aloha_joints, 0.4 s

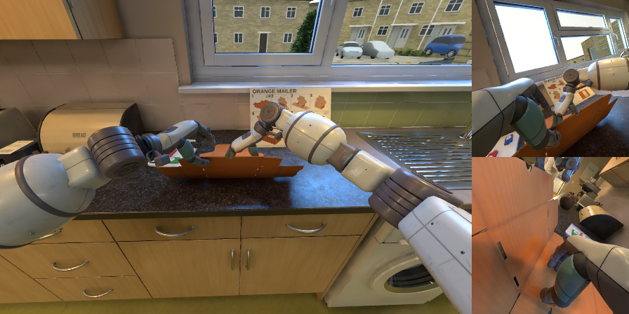R joints 99 25 -64 67 98 -78 -56, 846 -28 23, 0 0 -100, -4 100 0, 50, tips 21 23 153, 30 93 155, 6 94 154. L joints 78 56 -47 128 39 -45 56, 710 87 186, 39 -49 -78, -80 24 -55, 30, tips 22 -23 153, 22 -93 155, 9 -54 93. Torso joints 428. Base. Head 0 34. Camera 227 -1 490, 83 0 -56, 0 -100 0
[1.361, 0.977, -0.814, 2.233, 0.686, -0.792, 0.980, 0.25, 0.022, -0.023, 0.153, 0.022, -0.093, 0.155, 0.009, -0.054, 0.093, 1.730, 0.429, -1.116, 1.178, 1.703, -1.355, -0.982, 0.42, 0.021, 0.023, 0.153, 0.030, 0.093, 0.155, 0.006, 0.094, 0.154, 0.428, 0.000, 0.000, 0.000, -0.001, 0.593]

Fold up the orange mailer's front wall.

[1.170, 1.029, -0.800, 2.342, 0.485, -0.745, 1.085, 0.24, 0.022, -0.024, 0.153, 0.022, -0.093, 0.155, 0.008, -0.054, 0.093, 1.724, 0.426, -1.124, 1.171, 1.694, -1.350, -0.987, 0.42, 0.021, 0.023, 0.154, 0.030, 0.095, 0.155, 0.006, 0.093, 0.155, 0.427, 0.000, 0.000, 0.000, -0.003, 0.593]
